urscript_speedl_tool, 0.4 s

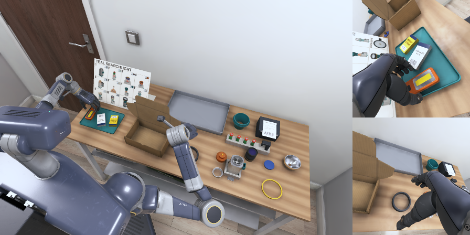R 37 874 546, -18 98 10, 63 4 77, 96, tips 15 -12 123, 21 106 124, 4 106 125, -13 107 122, -28 104 102. L -529 1074 876, -4 100 1, -96 -4 26, 61, tips 15 -8 125, 21 -85 126, 4 -84 125, -12 -85 122, -27 -85 110. Base. Camera 1123, 1 80 60, 100 -1 0

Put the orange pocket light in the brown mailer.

speedl(in_tool([0.000, 0.000, 0.000, 0.00, 0.00, 0.00]), a=5) # right
rq_move(0) # right
set_thumb([0.000, 0.000, 0.000]) # right
set_index([0.000, 0.000, 0.000]) # right
set_middle([0.000, 0.000, 0.000]) # right
set_ring([0.000, 0.000, 0.000]) # right
set_little([0.000, 0.000, 0.000]) # right
speedl(in_tool([-0.009, -0.008, 0.057, -0.04, -0.01, -0.01]), a=5) # left
rq_move(122) # left
set_thumb([0.000, -0.006, 0.000]) # left
set_index([0.000, 0.014, 0.000]) # left
set_middle([0.000, 0.015, 0.000]) # left
set_ring([0.000, 0.015, 0.000]) # left
set_little([0.000, 0.007, 0.000]) # left
set_base([0.000, 0.000, 0.000])
